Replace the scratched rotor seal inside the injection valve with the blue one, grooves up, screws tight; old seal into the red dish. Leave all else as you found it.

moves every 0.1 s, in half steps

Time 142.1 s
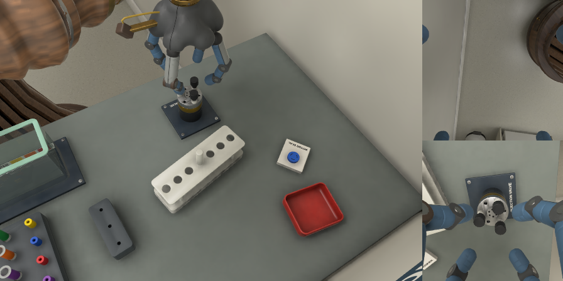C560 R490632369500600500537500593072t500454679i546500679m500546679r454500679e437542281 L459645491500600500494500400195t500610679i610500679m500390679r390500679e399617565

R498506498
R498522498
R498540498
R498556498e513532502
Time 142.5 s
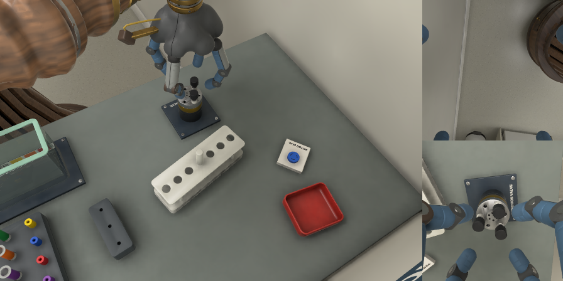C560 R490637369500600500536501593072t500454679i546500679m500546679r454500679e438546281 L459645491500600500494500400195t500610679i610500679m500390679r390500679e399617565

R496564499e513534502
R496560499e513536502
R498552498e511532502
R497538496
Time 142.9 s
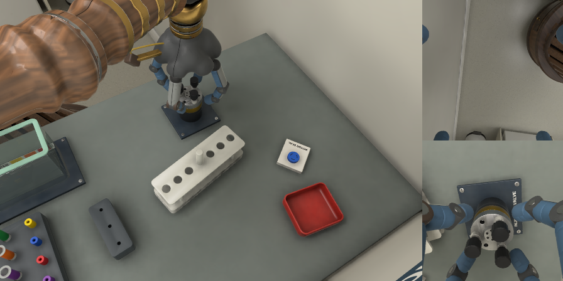C560 R490650369499600500536501593072t500454679i546500679m500546679r454500679e440552282 L459645491500600500494500400195t500610679i610500679m500390679r390500679e399617565

R498528498
R498520498
R498512498
R498504498
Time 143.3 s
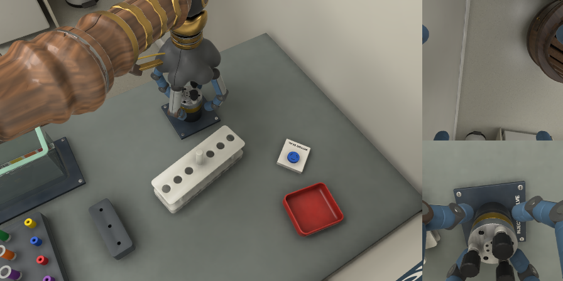C560 R490656369500600500536501593072t500454679i546500679m500546679r454500679e441555282 L459645491500600500494500400195t500610679i610500679m500390679r390500679e399617565

hold
hold
Rt500504500i496500500m500496500r504500500
Rt500510500i490500500m500491500r510500500
Rt500512500i488500500m500489500r512500500
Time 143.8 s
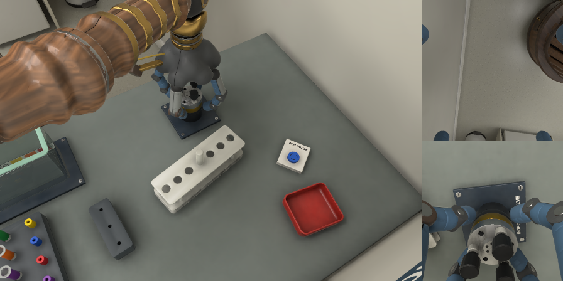C560 R490656369500600500536500593061t500460679i541500679m500541679r459500679e441556282 L459645491500600500494500400195t500610679i610500679m500390679r390500679e399617565

Rt500507500i492500500m500492500r507500500
Rt500504498i494500497m500494498r506500497
Rt500510494i485500492m500485493r515500492
R498500498t500518491i475500487m500475487r526500487
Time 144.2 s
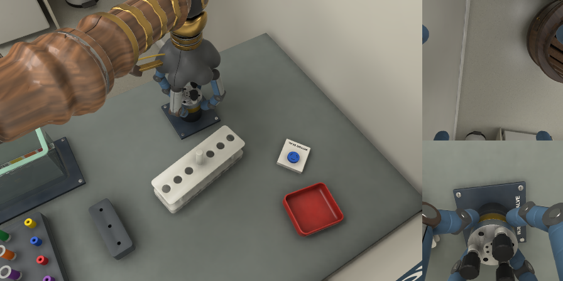C560 R490656369500600500536500593052t500464678i536500678m500536678r464500678e441556282 L459645491500600500494500400195t500610679i610500679m500390679r390500679e399617565

Rt500519491i473500487m500474487r527500487
Rt500518492
Ri474500488
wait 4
R498494498
hold
hold
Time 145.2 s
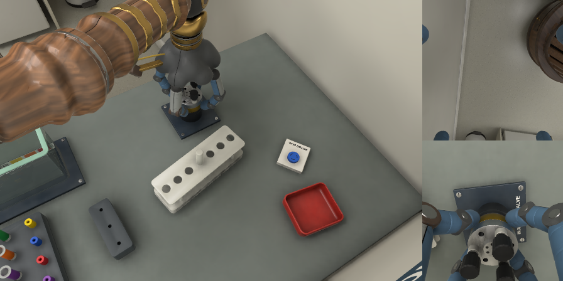C560 R490656369500600500536500593051t500465678i536500678m500536678r464500678e441556282 L459645491500600500494500400195t500610679i610500679m500390679r390500679e399617565

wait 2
R498494498
R498492498
R498490498
R498490500
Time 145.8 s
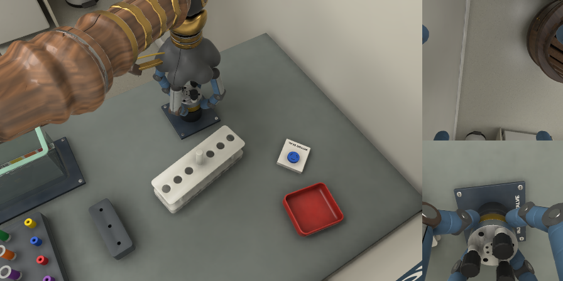C560 R490655369500600500536500593051t500465678i536500678m500536678r464500678e441555282 L459645491500600500494500400195t500610679i610500679m500390679r390500679e399617565

R498492500
R498492498
R498490498i475499488r525499488
hold
